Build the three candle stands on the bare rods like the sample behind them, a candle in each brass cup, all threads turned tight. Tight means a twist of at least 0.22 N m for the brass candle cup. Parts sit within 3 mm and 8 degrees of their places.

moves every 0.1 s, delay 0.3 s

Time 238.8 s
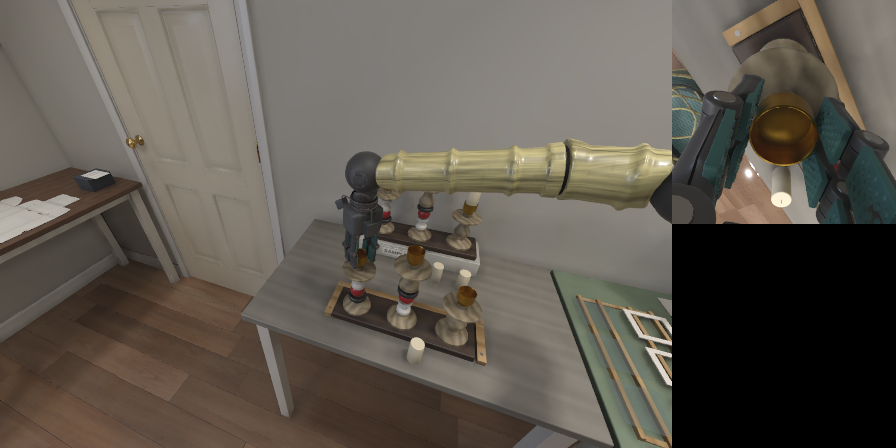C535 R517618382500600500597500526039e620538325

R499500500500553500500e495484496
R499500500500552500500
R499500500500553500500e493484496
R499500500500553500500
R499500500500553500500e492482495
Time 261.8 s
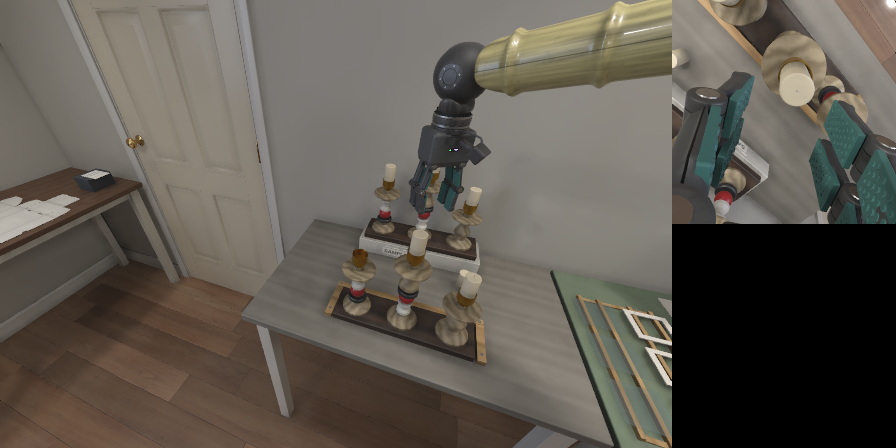C535 R554567373500600500402500483052e629490281

R539548522500500500503e518527512
R535554520e516527513
R532555519e514527514
R530556518501501499500e512526514
R529558517e511527514
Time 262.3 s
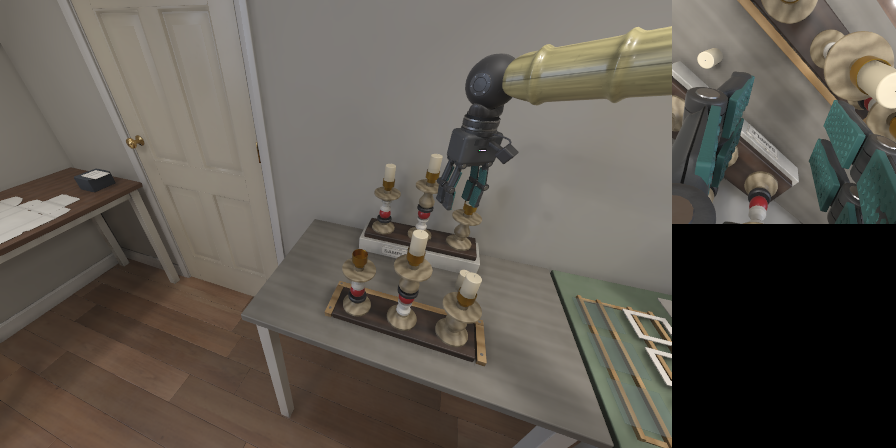C535 R574581385499600499402499483055e637502286

R528558516e510528515
R527559516e509529515
R526560515e507530516
R524560514e506532517
R522557513e504530516
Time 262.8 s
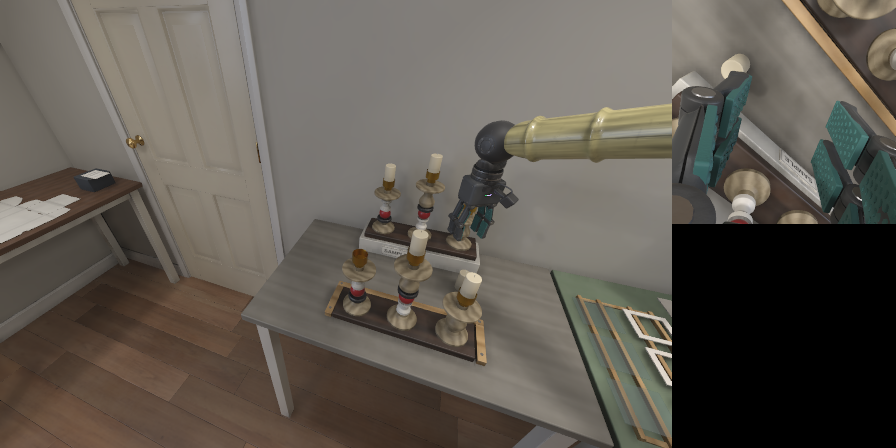C535 R589608393500600499401500483055e642514293

R519553511e503528515
R513540508
R507527505
R502513502
R500504500
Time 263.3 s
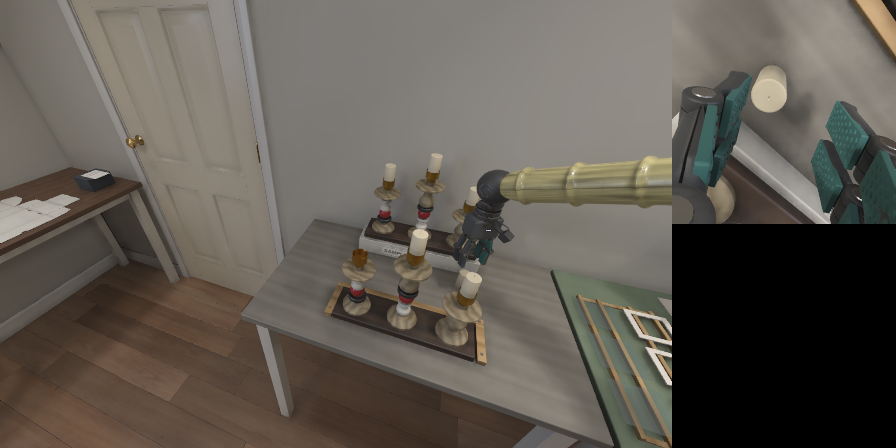C535 R602639401500600499401500483055e645530301

hold
hold
R499510500
R499519501
R499523501e501513505
